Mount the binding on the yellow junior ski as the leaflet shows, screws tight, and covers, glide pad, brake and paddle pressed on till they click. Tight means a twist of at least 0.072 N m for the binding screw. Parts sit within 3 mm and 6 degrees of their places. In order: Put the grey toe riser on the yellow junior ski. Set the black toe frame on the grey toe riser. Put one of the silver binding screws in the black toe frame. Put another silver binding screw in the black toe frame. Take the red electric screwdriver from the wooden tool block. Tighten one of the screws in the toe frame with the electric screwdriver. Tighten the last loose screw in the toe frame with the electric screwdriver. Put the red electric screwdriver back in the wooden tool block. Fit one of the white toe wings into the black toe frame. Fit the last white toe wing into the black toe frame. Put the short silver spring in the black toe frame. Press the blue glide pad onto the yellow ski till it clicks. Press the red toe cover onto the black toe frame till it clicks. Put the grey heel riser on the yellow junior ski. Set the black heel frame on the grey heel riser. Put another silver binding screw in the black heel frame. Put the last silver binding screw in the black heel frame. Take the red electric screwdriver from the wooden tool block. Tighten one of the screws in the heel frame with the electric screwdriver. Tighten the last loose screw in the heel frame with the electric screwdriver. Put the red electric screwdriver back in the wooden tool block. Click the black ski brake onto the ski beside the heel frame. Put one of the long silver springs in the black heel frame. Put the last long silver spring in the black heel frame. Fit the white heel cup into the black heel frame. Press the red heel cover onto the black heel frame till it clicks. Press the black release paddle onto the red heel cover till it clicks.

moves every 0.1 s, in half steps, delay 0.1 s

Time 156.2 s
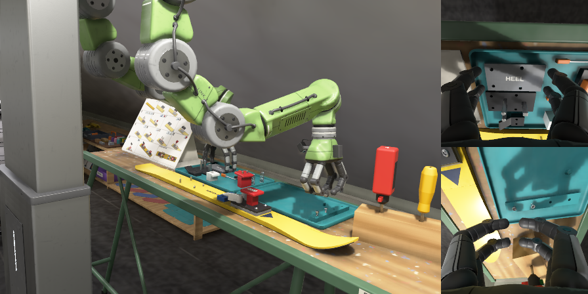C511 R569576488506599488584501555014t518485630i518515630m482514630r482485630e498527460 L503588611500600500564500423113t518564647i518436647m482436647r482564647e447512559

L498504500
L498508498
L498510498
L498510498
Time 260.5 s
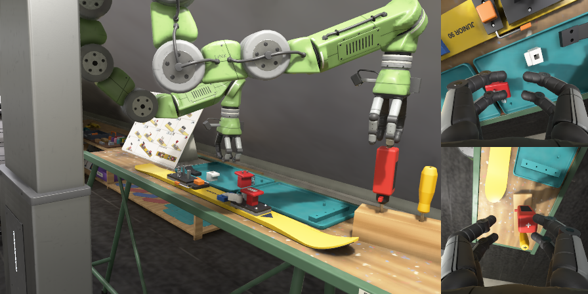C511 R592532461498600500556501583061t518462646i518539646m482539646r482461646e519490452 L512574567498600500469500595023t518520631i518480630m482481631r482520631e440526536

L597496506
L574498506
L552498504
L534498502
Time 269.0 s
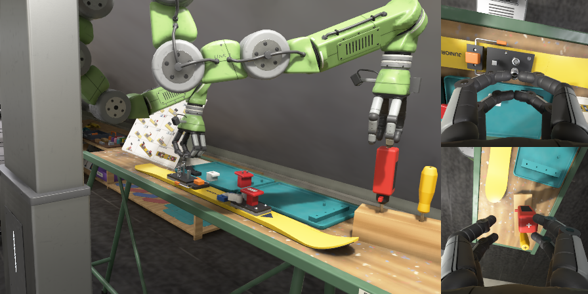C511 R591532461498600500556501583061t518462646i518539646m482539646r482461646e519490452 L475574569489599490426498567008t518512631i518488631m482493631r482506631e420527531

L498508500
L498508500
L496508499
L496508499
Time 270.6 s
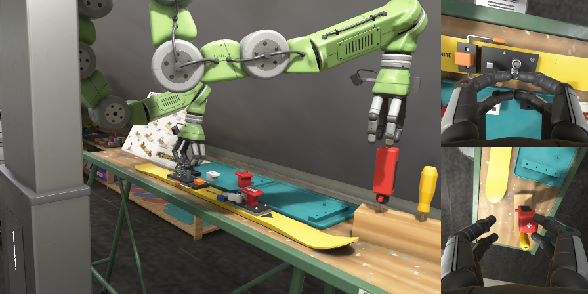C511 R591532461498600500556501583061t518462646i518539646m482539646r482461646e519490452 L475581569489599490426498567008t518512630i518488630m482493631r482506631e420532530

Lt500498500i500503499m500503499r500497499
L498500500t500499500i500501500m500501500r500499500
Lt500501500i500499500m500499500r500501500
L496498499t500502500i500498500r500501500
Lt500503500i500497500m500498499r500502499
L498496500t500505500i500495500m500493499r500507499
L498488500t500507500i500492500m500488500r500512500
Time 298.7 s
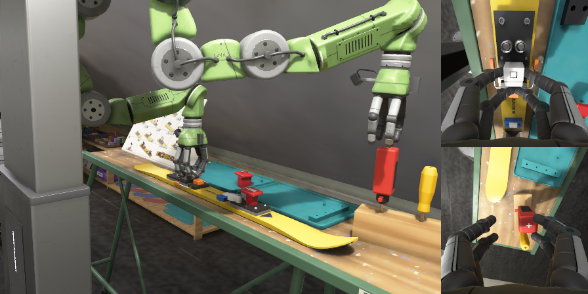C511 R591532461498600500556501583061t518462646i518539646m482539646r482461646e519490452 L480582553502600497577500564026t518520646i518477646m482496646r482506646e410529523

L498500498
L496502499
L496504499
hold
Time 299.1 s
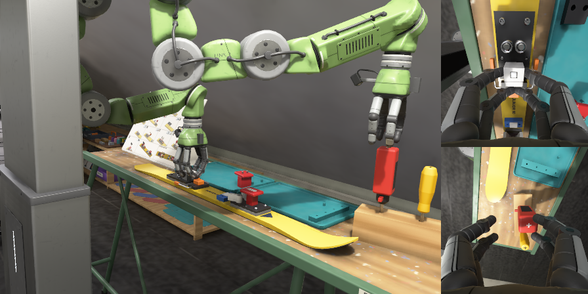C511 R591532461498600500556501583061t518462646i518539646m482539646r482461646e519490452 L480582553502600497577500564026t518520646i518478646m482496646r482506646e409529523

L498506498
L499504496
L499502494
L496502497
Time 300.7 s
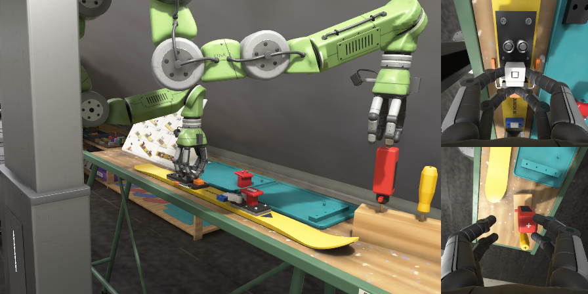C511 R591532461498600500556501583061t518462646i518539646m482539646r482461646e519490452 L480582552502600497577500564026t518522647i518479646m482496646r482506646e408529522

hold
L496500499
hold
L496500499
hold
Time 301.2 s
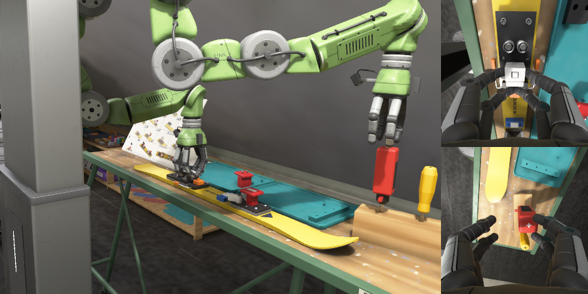C511 R591532461498600500556501583061t518462646i518539646m482539646r482461646e519490452 L480582552502600497577500564026t518522647i518479646m482496646r482506646e408529522

hold
Lt500492498i500510498m500509496r500491496
L498498500t500499500i500501500m500501500r500499500
L498496500t500501500i500499500m500499500r500501500
Lt500501500i500498500m500499500r500501500
L498496500t500502499m500498499r500502499
L498494502t500502499i500497499m500498499r500502499
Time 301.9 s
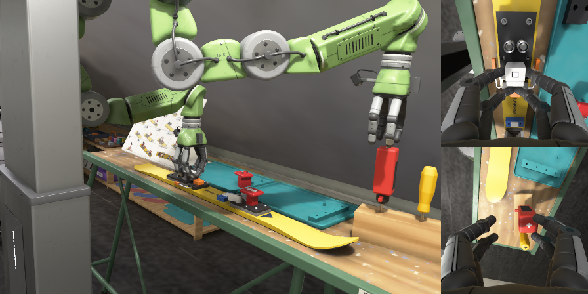C511 R591532461498600500556501583061t518462646i518539646m482539646r482461646e519490452 L480582552502600497577500564031t518524647i518477646m482494646r482508646e409529522

L498478502t500508499i500492500m500487500r500513500
L502464500t500512500i500486500m500476501r500523501
L528458505500504500500t500511500i500487501m500476501r500522501
L559460511500508500500t500505500i500493500r500515500
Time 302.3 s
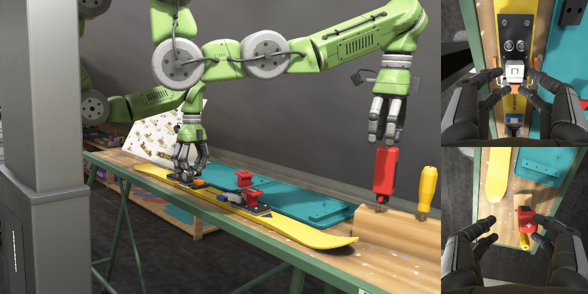C511 R591532461498600500556501583061t518462646i518539646m482539646r482461646e519490452 L480578552503600497577500564045t518531646i518470646m482483646r482519646e409528522

L594472518502512502500t500499500i500499500r500507500
L614488521504514503500i500503500m500497500
L620496523504516501500
L614498520502514500500i500502500
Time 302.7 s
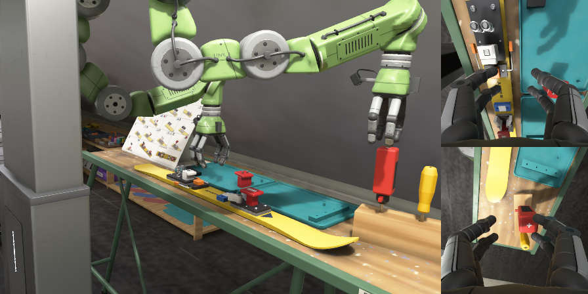C511 R591532461498600500556501583061t518462646i518539646m482539646r482461646e519491452 L498572555500600498582501558055t518535646i518464646m482467647r482533647e427524529

L593496515502512498500
L569496513502510498500
L547498509
L533498506501504496500
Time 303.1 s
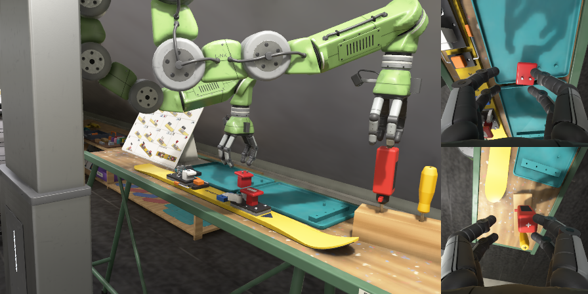C511 R592532461498600500556501583061t518462646i518539646m482539646r482461646e519491452 L518572559499600499587502550053t518535646i518466646m482467647r482533647e446519535

L515500505
hold
hold
L498498500
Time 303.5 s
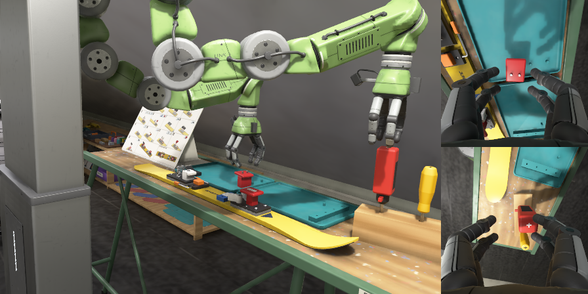C511 R591532461498600500556501583061t518462646i518539646m482539646r482461646e519490452 L523572560500600500588500548053t518535646i518466646m482467647r482533647e450518536

L498500500
L498512500500502500500
L498526502
L498534502
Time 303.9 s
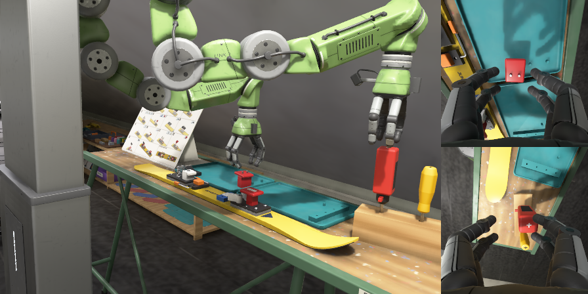C511 R591532461498600500556501583061t518462646i518539646m482539646r482461646e519490452 L523574560500600499588500548053t518535646i518466646m482467647r482533647e450518536

L498534502
L496532501
L496524499
L498512500
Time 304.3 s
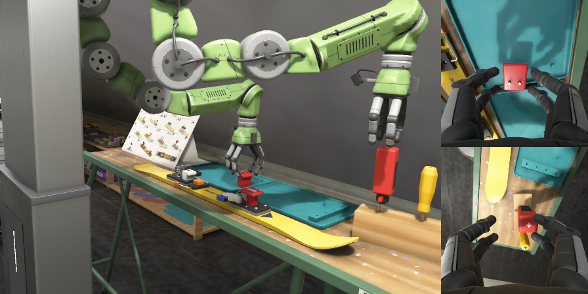C511 R591532461498600500556501583061t518462646i518539646m482539646r482461646e519490452 L523581560500600499588501547053t518535646i518466646m482467647r482533647e450520536

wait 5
L498498502
hold
hold
hold
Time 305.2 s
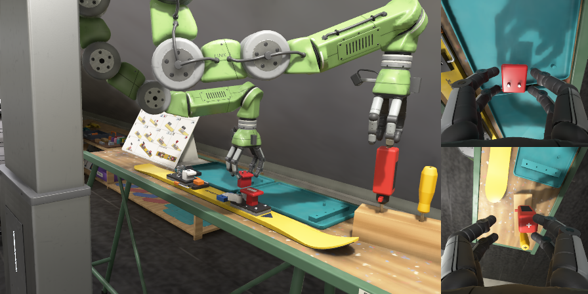C511 R591532461498600500556501583061t518462646i518539646m482539646r482461646e519490452 L523582560500600500588500547053t518535646i518466646m482467647r482533647e450520536

Lt500495500i500505500m500505500r500495500
hold
Lt500495500i500505500m500505500r500495500
Lt500495500i500505500m500505500r500495500
Lt500495500i500505500m500505500r500495500
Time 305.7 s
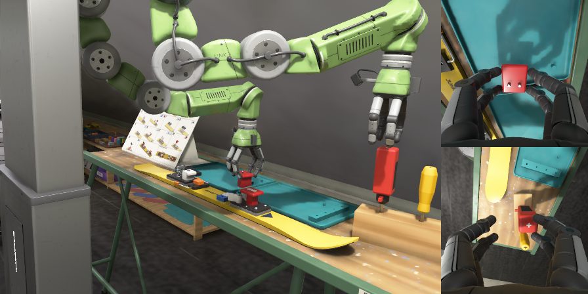C511 R591532461498600500556501583061t518462646i518539646m482539646r482461646e519490452 L523582560500600500588500547042t518529647i518471647m482471647r482529647e450520536

Lt500499500i500501500m500502500r500499500
Lt500486496i500521494m500521493r500479494
Lt500473489i500539482m500540481r500461482
Lt500463482i500550471m500550470r500450470
Lm500549471
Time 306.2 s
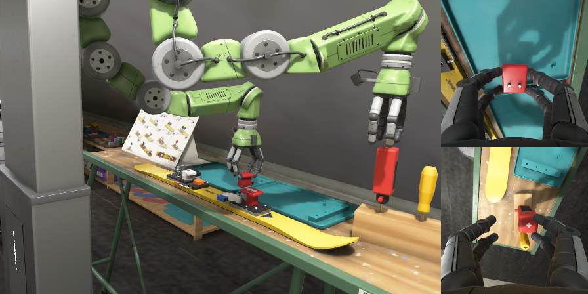C511 R591532461498600500556501583061t518462646i518539646m482539646r482461646e519490452 L523582560500600500588500547038t518527646i518473646m482473646r482527646e450520536

L496494499r500451472
L496488499t501465483i500548472m500549472r500452472
L498484500
L498482502
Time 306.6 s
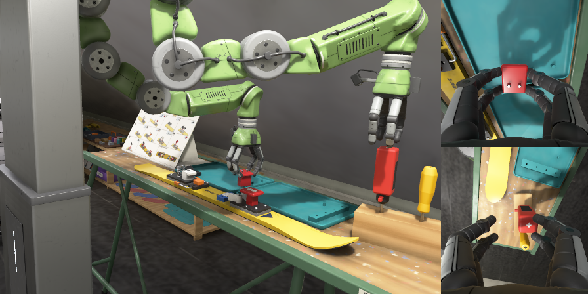C511 R591532461498600500556501583061t518462646i518539646m482539646r482461646e519490452 L523581560500600500588500548037t518526646i518473646m482473646r482526646e450520536

L494480501500494500500
L487480502500482500500
L477480502500466500500
L469480502500450500500
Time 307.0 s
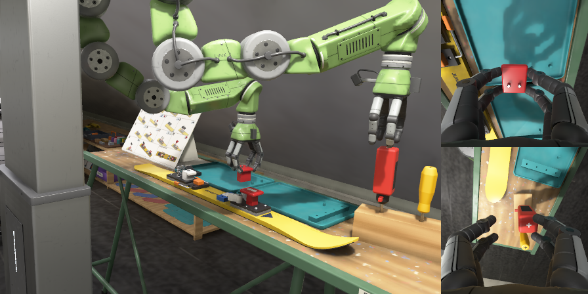C511 R591532461497600500556501583061t518462646i518539646m482539646r482461646e519490452 L522577560500600500584500555037t519526646i518473646m482473646r482526646e449520536

L463476501500436500500
L455476502500422502500
L449476503500412502500
L446480504500408502500
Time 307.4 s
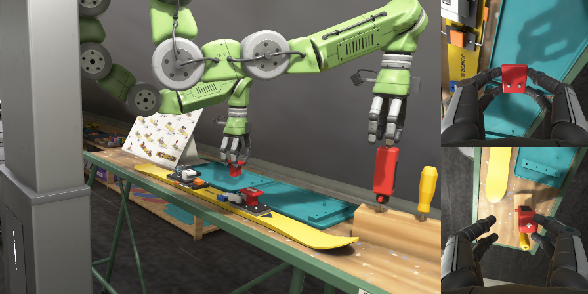C511 R591532461497600500556501583061t518462646i518539646m482539646r482461646e519490452 L514572561500600500547500588037t519526646i518473646m482473646r482526646e443522535

L448482504500408502500
L449484503500408502500
L449484503500408500500
L446486504500408500500
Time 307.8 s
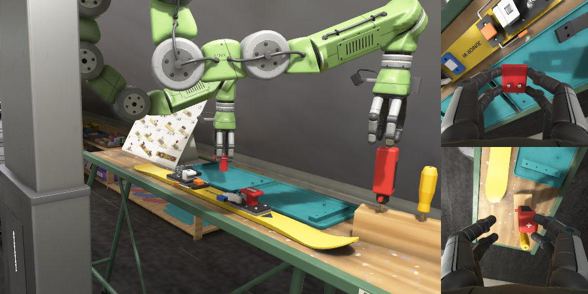C511 R591532461497600500556501583061t518462646i518539646m482539646r482461646e519490452 L504569561500600500483500598037t519526646i518473646m482473646r482526646e435525533

L446486504500408502500
L446488504500408502500
L448490504500408502500
L449492503498408502500
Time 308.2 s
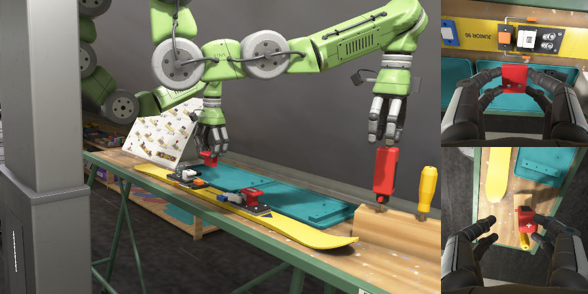C511 R591532461497600500556501583061t518462646i518539646m482539646r482461646e519490452 L493566562501600500425500567037t519526646i518473646m482473646r482526646e427527531

L449492503498408500500
L447494502500408500500
L446494504500408502500
L448496504500410502500
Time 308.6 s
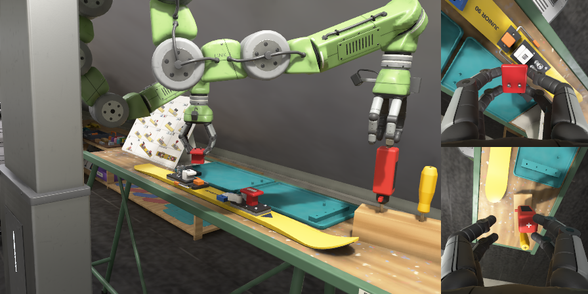C511 R591532461497600500556501583061t518462646i518539646m482539646r482461646e519490452 L483564563501600500400501506037t519526646i518473646m482473646r482526646e420530528

L453500503500416502500
L457504502500426500500
L465506502500440500500
L471508501500454500500
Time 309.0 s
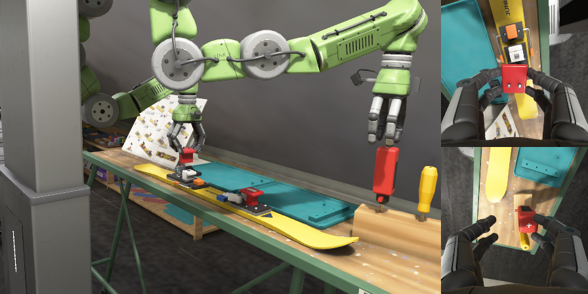C511 R591532461498600500556501583061t518462646i518539646m482539646r482461646e519490452 L473564563501600500413501450037t519526646i518473646m482473646r482526646e413530525

L482506501500470500500
L490504500500486502500
Le489462492
L498500500e489462492
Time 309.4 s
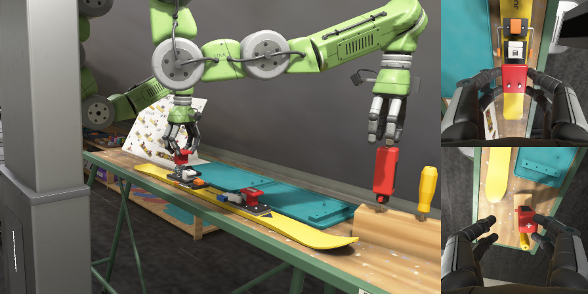C511 R591532461498600500556501583061t518462646i518539646m482539646r482461646e519490452 L470566564500600500424500435037t519526646i518473646m482473646r482526646e411531524

hold
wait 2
L498504500500500498500
L498508500
L498510500e498504498
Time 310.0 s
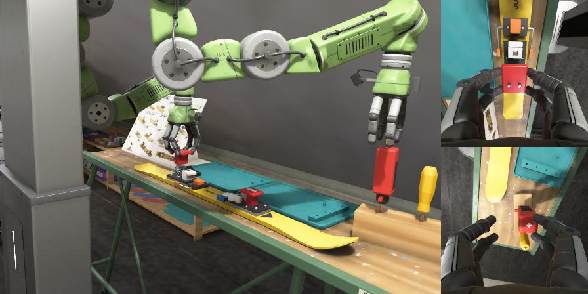C511 R591532461498600500556501583061t518462646i518539646m482539646r482461646e519490452 L471566563500600500424500435037t519526646i518473646m482473646r482526646e411531524

L498510500e498500498
L496510499e498500498
L496510499e498502498
L496510499e498500498
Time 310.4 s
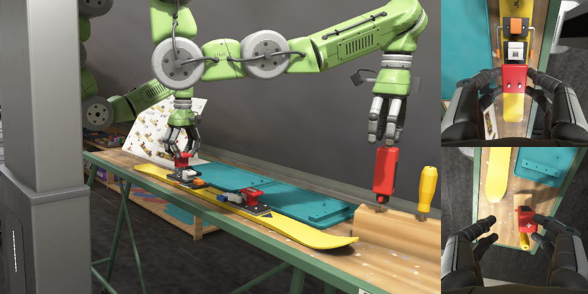C511 R591532461498600500556501583061t518462646i518539646m482539646r482461646e519490452 L471568563500600500424500435037t519526646i518473646m482473646r482526646e410532523

L498510500e498500498
L498510502e500502500
L498510500t499466483i501549472m501549472r501452472e498502500
L498510500i501549471m501549472r501452472
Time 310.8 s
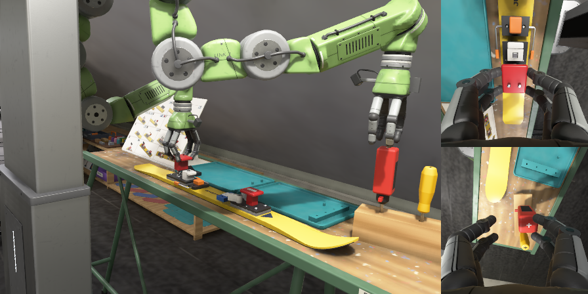C511 R591532461498600500556501583061t518462646i518539646m482539646r482461646e519490452 L471571563500600500424500435037t519526646i518473646m482473646r482526646e409532523

L498510500i501549471m501549472r501452472
L498510502i501548471m501549472r501452472
L496508499i501548471m501549472r501452472
L496510499i501548471m501549472r501452472
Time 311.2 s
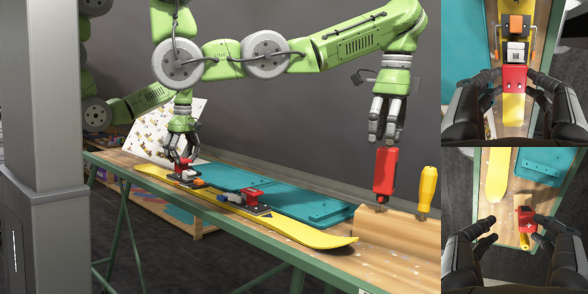C511 R591532461498600500556501583061t518462646i518539646m482539646r482461646e519490452 L471573563500600500424500435037t518526646i518473646m482473646r482526646e409533523

L498510500i501548472m501549472r501452472
L498510500i501548472m501549472r501452472
L498508500i501548472m501549472r501452472
L498504500i501548472m501549472r501452472
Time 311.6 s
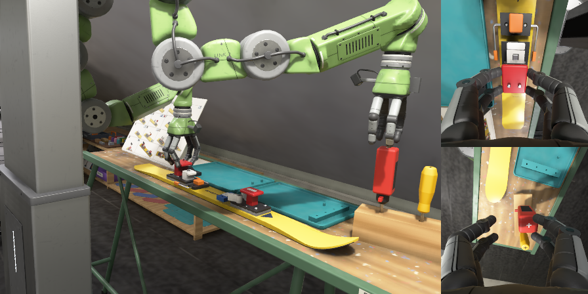C511 R591532461498600500556501583061t518462646i518539646m482539646r482461646e519490452 L471575563500600500424500435037t518526646i518473646m482473646r482526646e409534522

Li501548472m501549472r501452472
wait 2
L498502502
L498506500
L498510500
L498514500
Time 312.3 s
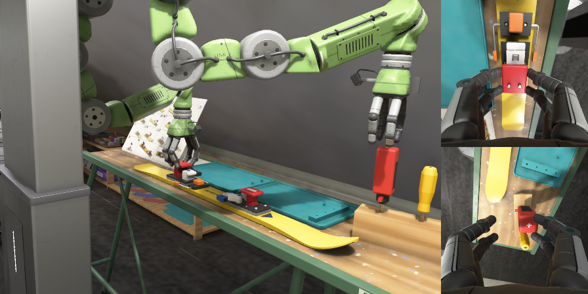C511 R591532461498600500556501583061t518462646i518539646m482539646r482461646e519490452 L471576563500600500424500435037t518526646i518473646m482473646r482526646e409534522

L498520502i501548472m501549472r501452473
L498524502
L498526502
L499502504500500500500
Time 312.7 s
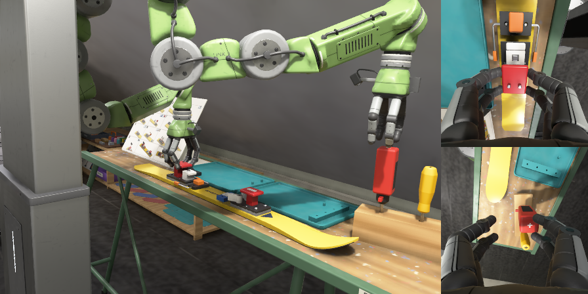C511 R591531460498600500556501583061t518462646i518539646m482539646r482461646e519490452 L471577563501600500424501435037t518526645i518474645m482474646r482526645e409534522

L500500502
hold
hold
hold
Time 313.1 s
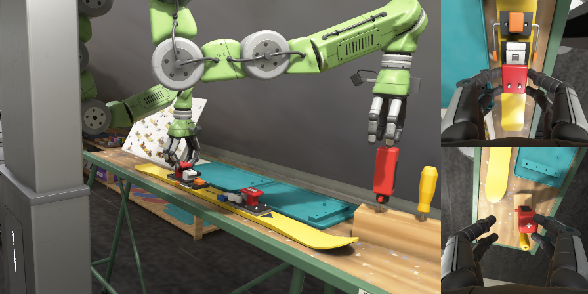C511 R591532461497600500556501583061t518462646i518539646m482539646r482461646e519491452 L471577564501600500424501435037t517526645i518474645m482474646r482526646e409534522

hold
L494502497t501468486i500544477m500545476r500456477
Lt500485495i500522493m500523493r500478493
L496500497t500501500i500501500m500501500r500500501
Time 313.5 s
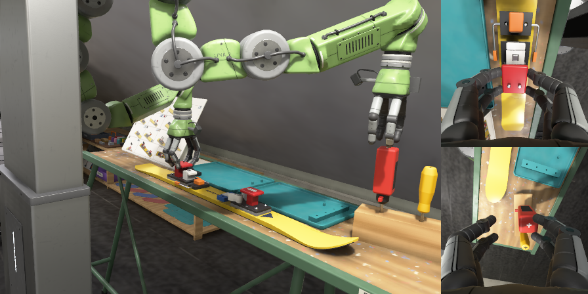C511 R591532461498600500556501583061t518462646i518539646m482539646r482461646e519490452 L471576564501600501424501435037t518526645i518473646m482473646r482526646e409534522

Li500499500m500499500r500501500
L496500497498500500500t500502500i500499500m500499500r500501500
L496496499t500502500i500499500m500499500r500501500
L496482499t500504500i500498500m500498500r500503500
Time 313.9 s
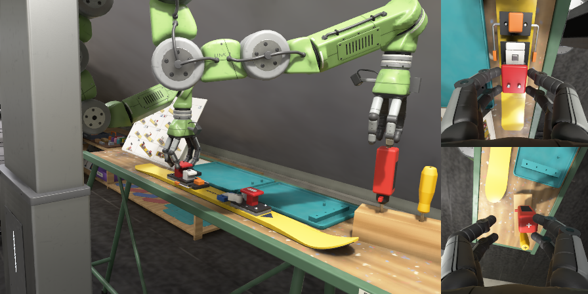C511 R591532461498600500556501583061t518462646i518539646m482539646r482461646e519490452 L471576564501600500424501435042t518528645i518470646m482470646r482528646e408534522

L498468502t500502500
L500454512
L504452531498502500500t500501500i500498500m500498500r500503500
L512472565494502497500t500502501
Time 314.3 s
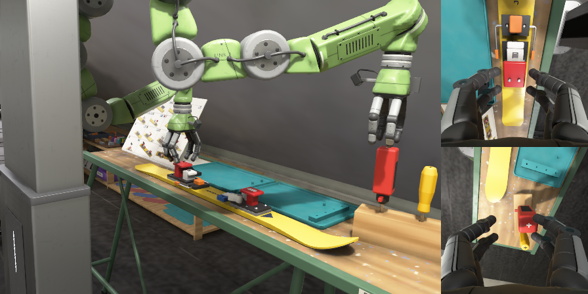C511 R591532461498600500556501583061t518462646i518539646m482539646r482461646e519490452 L471570564501600500424501435047t518531645i518468646m482468646r482531646e410532523

L519498595491502494500t501502501m500498500
L520518601491500492500r500502500
L517528591495500493500i500499500
L511530569497502495500t500501500
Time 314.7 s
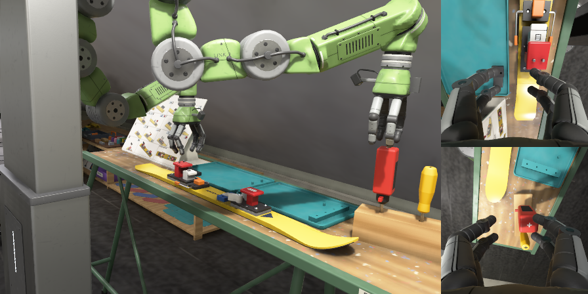C511 R591532461498600500556501583061t518462646i518539646m482539646r482461646e519490452 L475569581504600494423499436050t518533646i518467646m482467646r482533646e420530533

L507528548497502495500
L502526531
L501522518
L500512508
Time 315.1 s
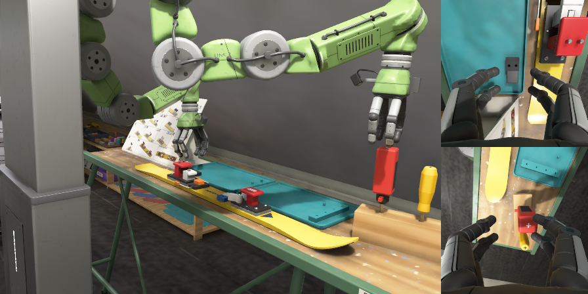C511 R591532461498600500556501583061t518462646i518539646m482539646r482461646e519490452 L477575592507599491423499437052t518534646i518467646m482466646r482534646e424531541

hold
hold
hold
hold
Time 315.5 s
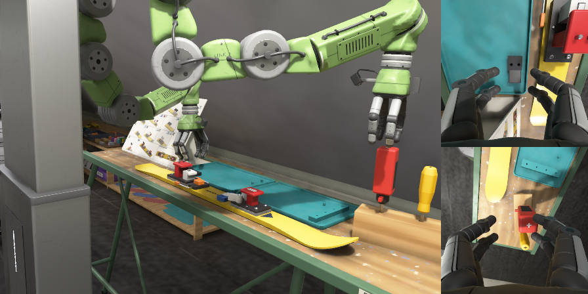C511 R591532461498600500556501583061t518462646i518539646m482539646r482461646e519490452 L477577594507599491423500437052t518534646i518467646m482466646r482534646e425531541

hold
Lt500495500i500504500m500505500r500496500
hold
Li500504500r500496500
Lt500496500i500504500m500505500r500496500
